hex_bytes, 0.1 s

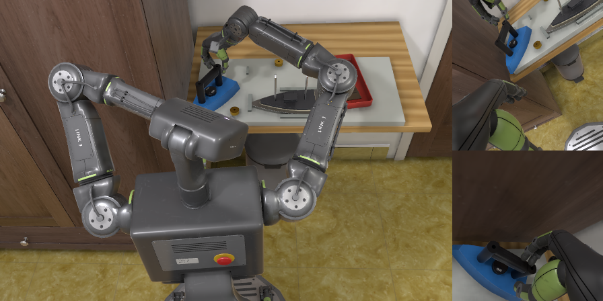R -91 911 1100, 2 100 2, -77 0 64, 34, tips 15 22 124, 24 71 125, 6 71 125, -10 40 66, -22 40 59. L -127 942 779, 0 99 -12, 4 -12 -99, 96, tips 15 12 123, 21 -106 124, 4 -106 125, -13 -107 122, -28 -104 102. Base. Camera 1074, -5 77 64, 100 7 0

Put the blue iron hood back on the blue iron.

82985082B8058127AEA418008008008008008008008008008008008008008008007FB7FF800800800800000800800800800800800800800800800800800800800800800800800
